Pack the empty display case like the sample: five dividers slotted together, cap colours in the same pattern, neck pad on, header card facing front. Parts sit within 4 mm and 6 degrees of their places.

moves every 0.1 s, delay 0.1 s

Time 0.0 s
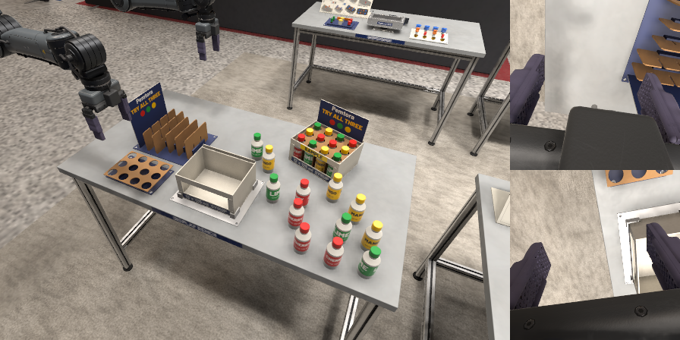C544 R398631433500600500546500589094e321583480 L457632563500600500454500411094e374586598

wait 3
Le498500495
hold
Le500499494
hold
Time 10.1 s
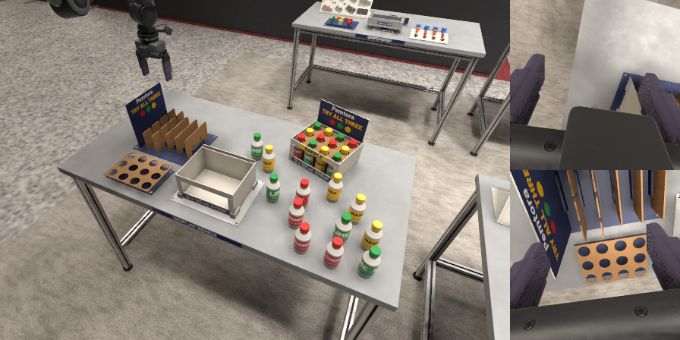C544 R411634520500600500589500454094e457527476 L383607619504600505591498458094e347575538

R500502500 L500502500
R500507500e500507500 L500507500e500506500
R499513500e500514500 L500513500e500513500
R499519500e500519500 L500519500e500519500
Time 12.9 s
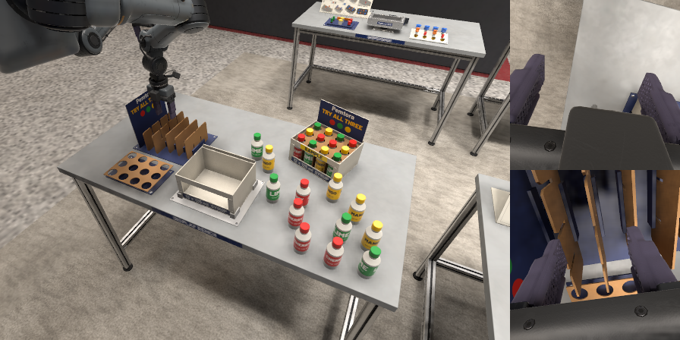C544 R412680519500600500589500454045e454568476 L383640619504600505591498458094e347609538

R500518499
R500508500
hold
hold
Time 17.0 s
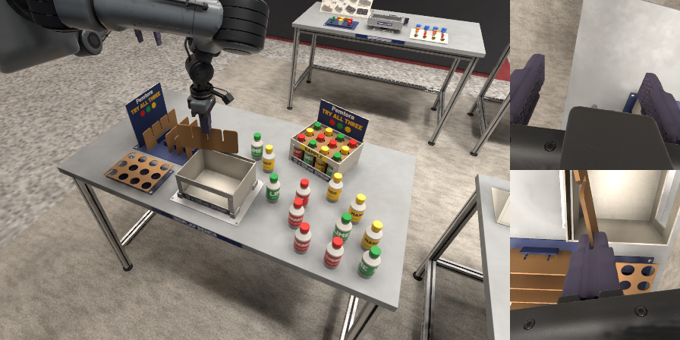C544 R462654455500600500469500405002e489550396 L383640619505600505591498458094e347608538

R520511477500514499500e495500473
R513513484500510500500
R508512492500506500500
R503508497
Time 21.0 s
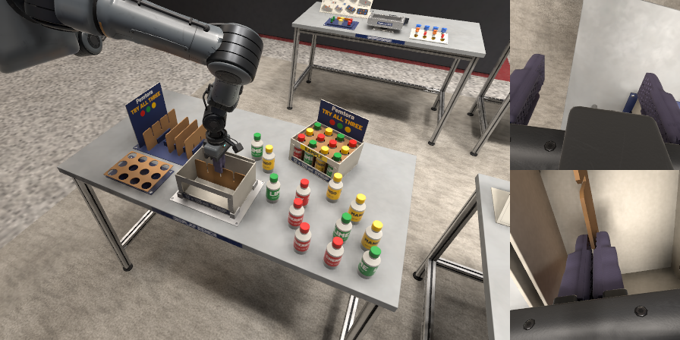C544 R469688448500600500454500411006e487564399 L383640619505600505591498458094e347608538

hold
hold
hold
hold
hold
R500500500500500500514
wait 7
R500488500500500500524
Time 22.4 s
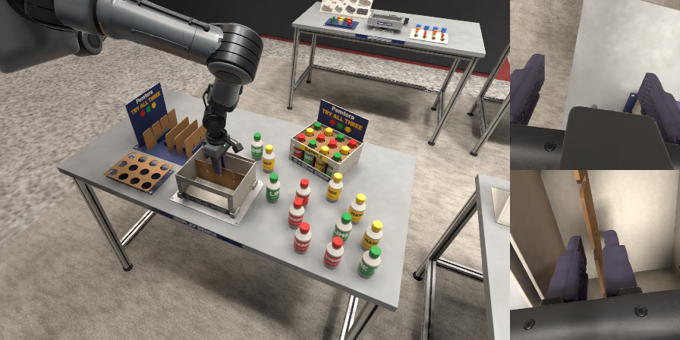C544 R469688448500600500454500411020e487564399 L383640619505600505591498458094e347608538

R500475501
R498462503500498500500
R494456507500496500500
R484465516500490500500
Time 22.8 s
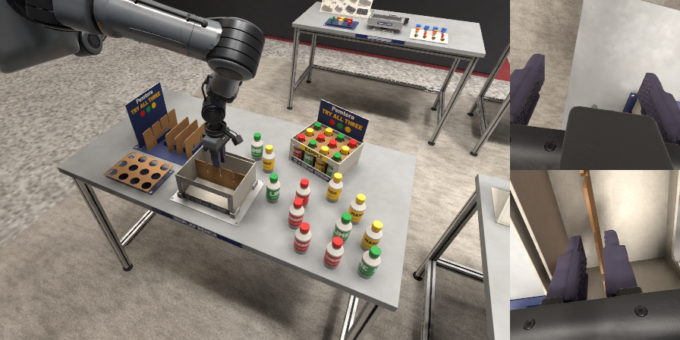C544 R468675449500600500456500410021e488557394 L383640619505600505591498458094e347608538

R475478526500484500500e504495530
R470488531499481500500
R470493532500481500500
R470497531500481501500
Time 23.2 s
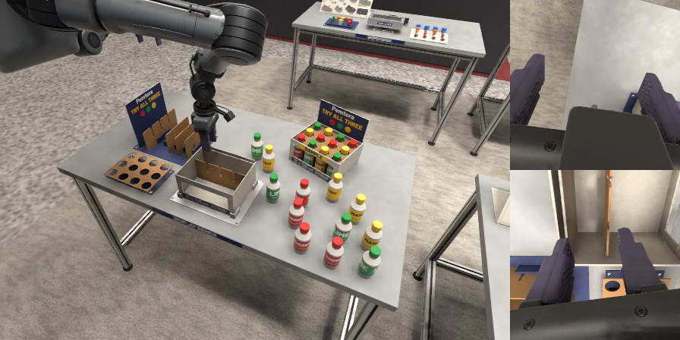C544 R458666461501600500478500402044e490557409 L383640619504600505591498459094e347608538

R470499530500481501500
R470499531500481500500
R470500531500481500500e490503547
R471500531500481500500
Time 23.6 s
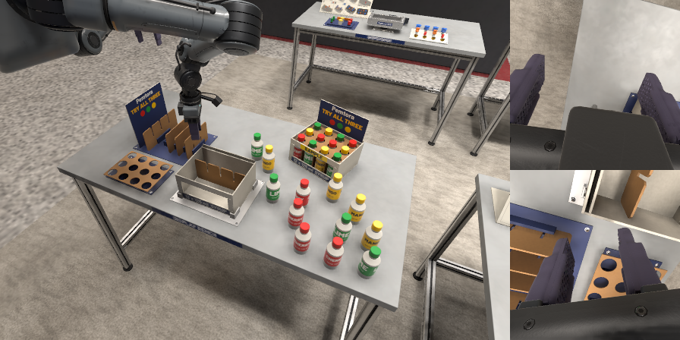C544 R445665475500600500507500400044e487560429 L383640619504600505591498458094e347608538

R471500531501481500500
R470500530501482500500
R470500530500482500500
R471500531500481500500
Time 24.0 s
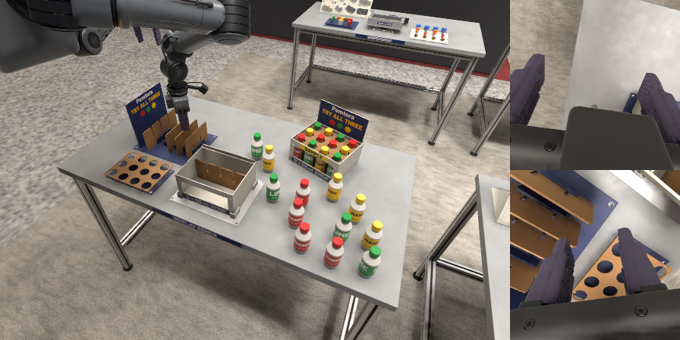C544 R433666489500600501535501406044e480562447 L383640619504600505591498458094e347608538

R471500531501481501500e478499536
R471500530501481501500
R471501531500481500500
R470504531500481500500
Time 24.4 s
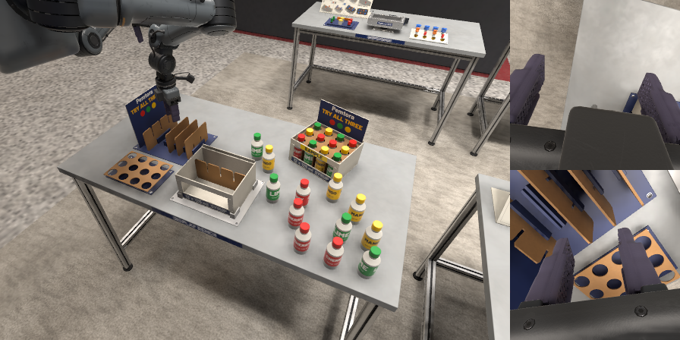C544 R420666503499600501561502421044e470562464 L383640619504600505591498458094e347609538

R470507531501482500500
R471513530501482500500
R472519529500482501500
R477527524500485501500
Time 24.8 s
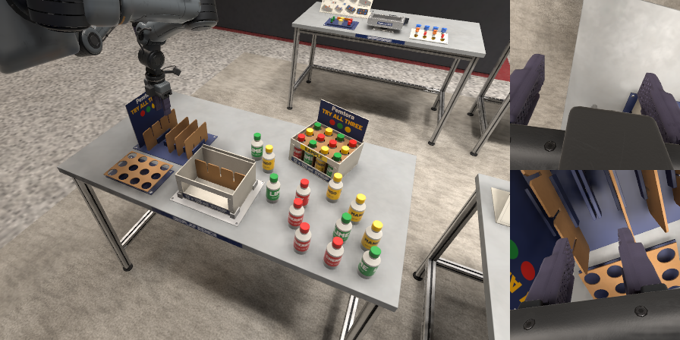C544 R408670517498600501581502441044e456565476 L383640619504600505591498458094e347609538

R483533517501489500500
R490529509501494500500
R496520504
R501510501
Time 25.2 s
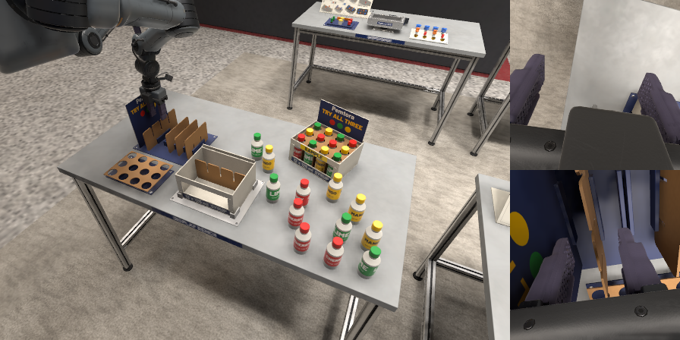C544 R401683524498600501588502453044e446572480 L382640619504600505591498458094e347609538

hold
R500500499500499500500
hold
hold
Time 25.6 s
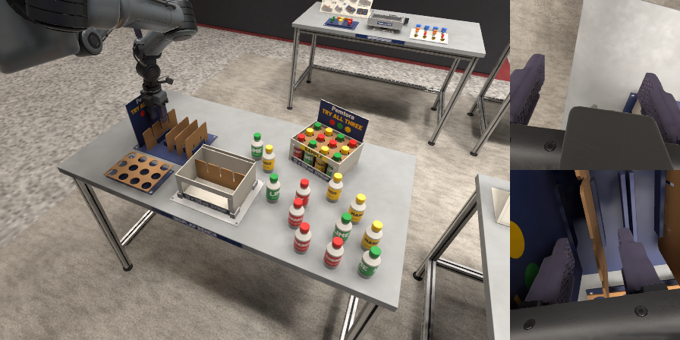C544 R402684524498600501589502454044e446573480 L383640619505600505591498458094e347609538

R500509500500501500460
R500517500500501500460
R500512500500500500460
hold
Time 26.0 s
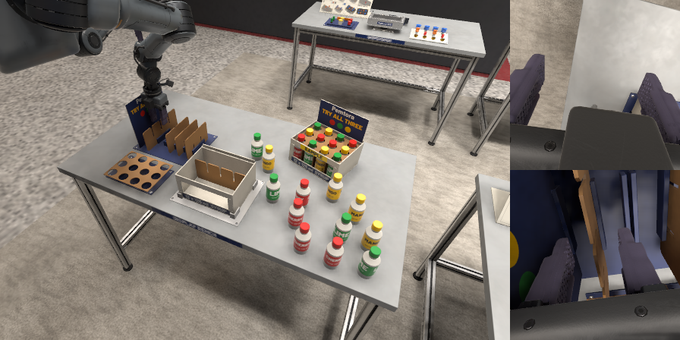C544 R402689524498600501589502454044e444575480 L383640619504600505591498458094e347609538

R501500500
R500500500500500500471
hold
hold
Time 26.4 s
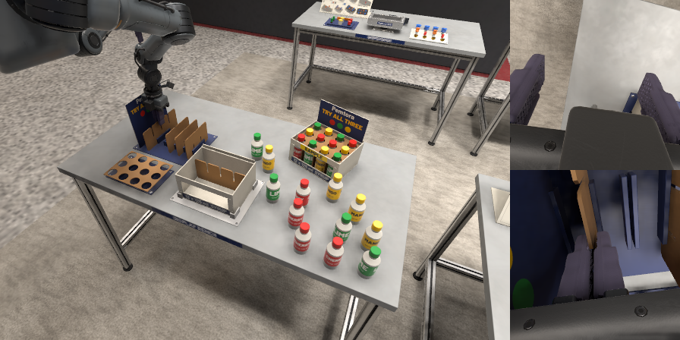C544 R402689524498600501589502454003e444575480 L383640619505600505591498458094e347609538

hold
hold
R499499500e502503497
R499496500e503504496
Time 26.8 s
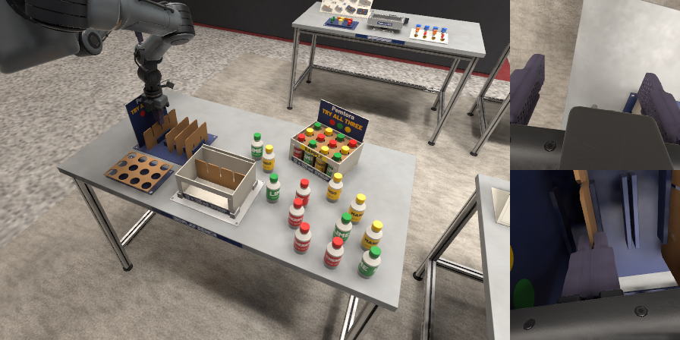C544 R402689524498600501589502454002e444576479 L383640619505600505591498458094e347609538

R500487500
R501475500
R503462497500502500500
R505453493500504500500
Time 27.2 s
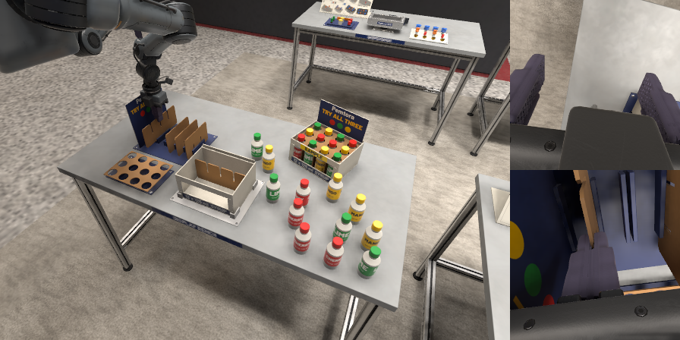C544 R402681524498600501588502453002e449571478 L383640619505600505591498458094e347608538

R511451486500507500500e528469494
R517454479499511500500e531469489
R522462472499515500500
R525472467499517500500
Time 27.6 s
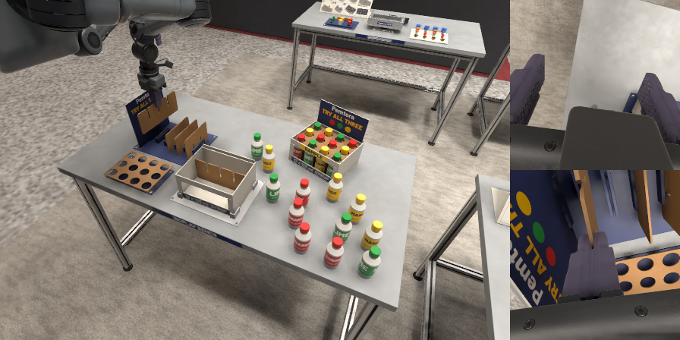C544 R407660517498600502581503442002e462559472 L383640619505600505591498458094e347608538

R526482464499518500500e532490472
R527489464499519500500e529488472
R527494464499519500500e527490470
R527498464499519500500
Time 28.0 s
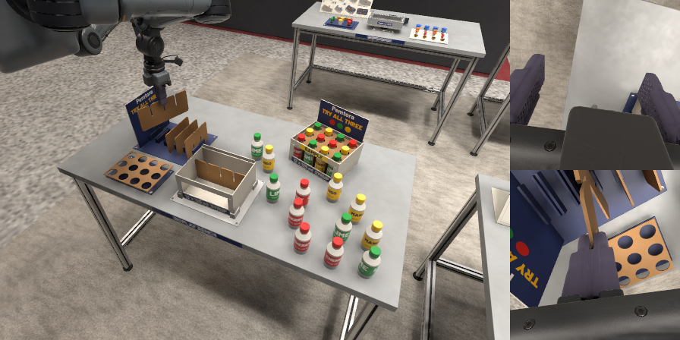C544 R418652501499600502562502422002e475555459 L383640619505600505591498458094e347608538

R527500464499519499500
R527501464499519499500
R527501464500519500500
R527500464500519500500
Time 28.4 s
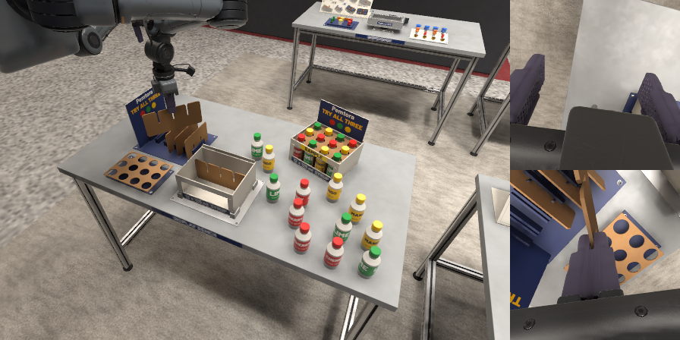C544 R429652484500600501537501407002e485555440 L383640619505600505591498458094e347608538

R527500464499519500500
R527500465499518500500
R526500465500518500500e510493451
R526501464500519500500
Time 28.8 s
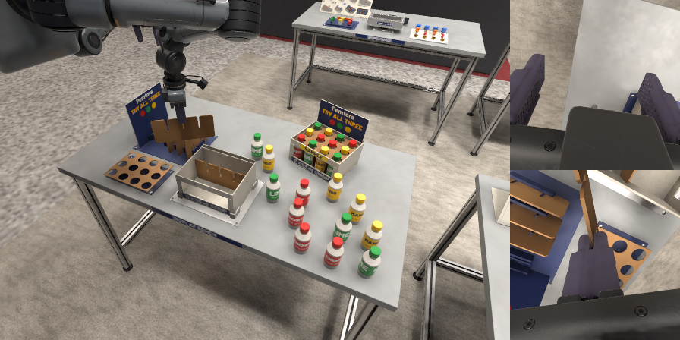C544 R441652468500600501509501400002e490553418 L383640619505600505591498458094e347609538

R527501465499519500500
R527502464499518500500
R527503464499518500500
R526505465500519500500
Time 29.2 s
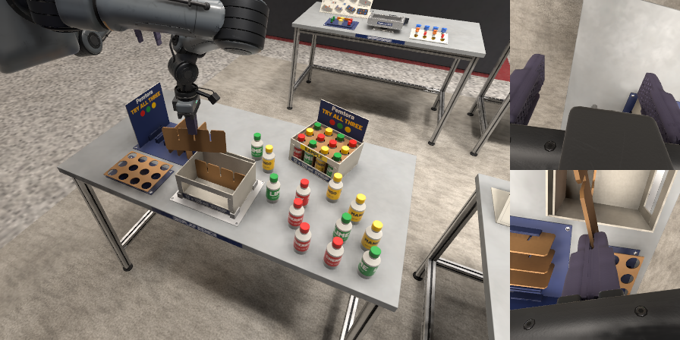C544 R452653452500600500480500402002e489551394 L383640619505600505591498458094e347609538

R524508468500517500500
R521511472500515500500
R515513480500510499500
R509513489500505499500
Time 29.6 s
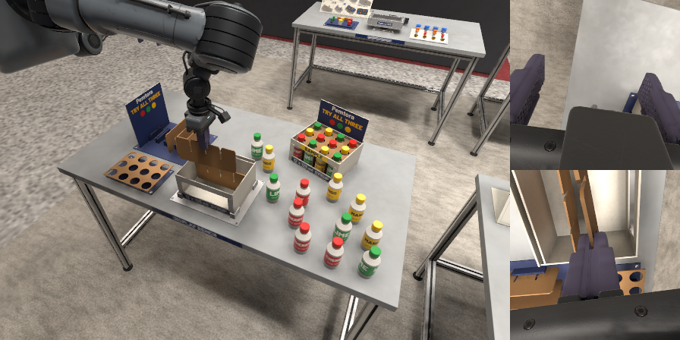C544 R461657438500600500456500410002e483550377 L383640619505600505591498458094e347609538

R503509496500503500500
hold
R500500500
hold
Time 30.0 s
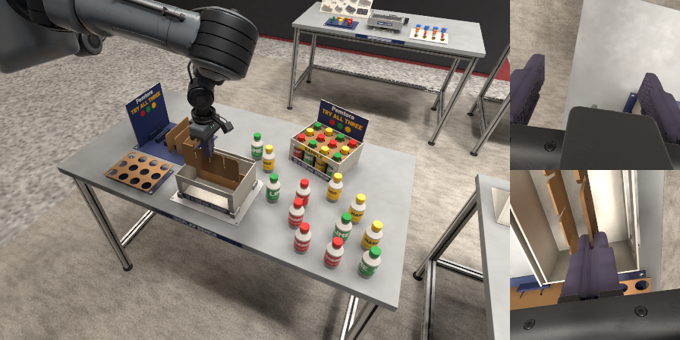C544 R462660436500600500453500412002e483551376 L383640619505600505591498458094e347609538

hold
R500502500
R500504500
R500507500
R500511500e502502507
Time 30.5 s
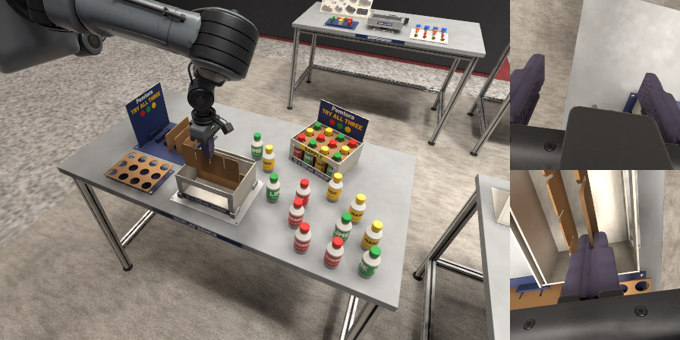C544 R462662436500600500454500411002e483552377 L383640619504600505591498458094e347609538

R500522501e504505512
R500532501500499500500
R499539500
R500540500500500500500
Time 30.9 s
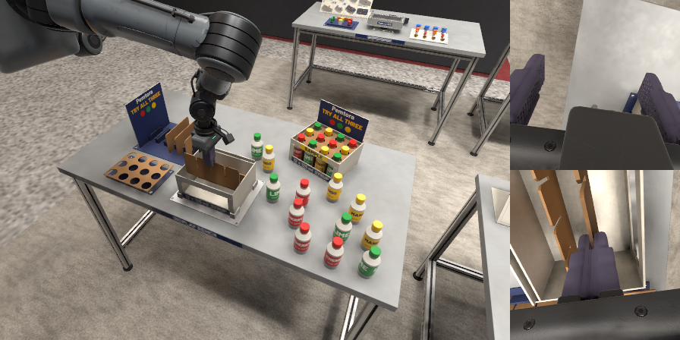C544 R462675436500600500454500411002e485556384 L383640619504600505591498458094e347609538

R500534499
R500525499
R500517500
R500510501
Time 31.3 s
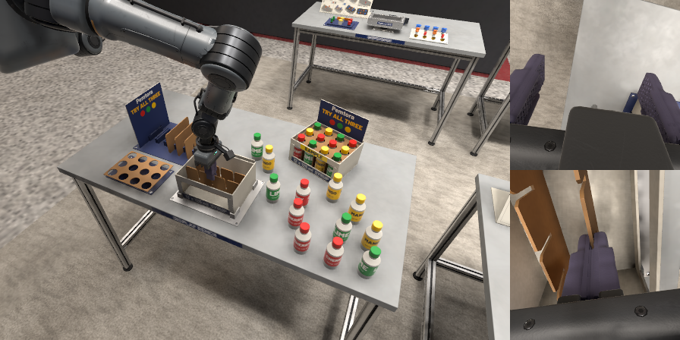C544 R462687436500600500454500411002e485563389 L383640619504600505591498458094e347609538

R500504500
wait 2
R500500500500500500510
R500500500500500500506
hold
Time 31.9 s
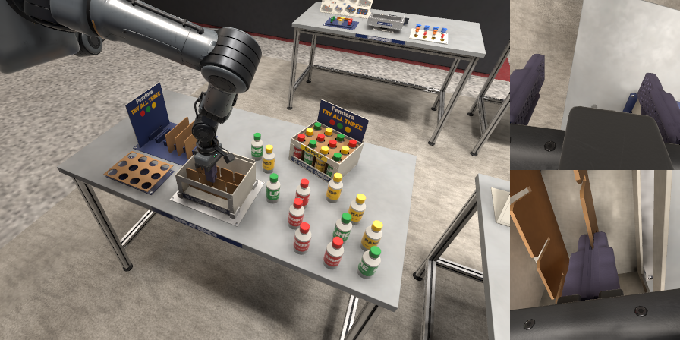C544 R462688436500600500454500411002e485563389 L383640619505600505591498458094e347609538

hold
hold
hold
hold
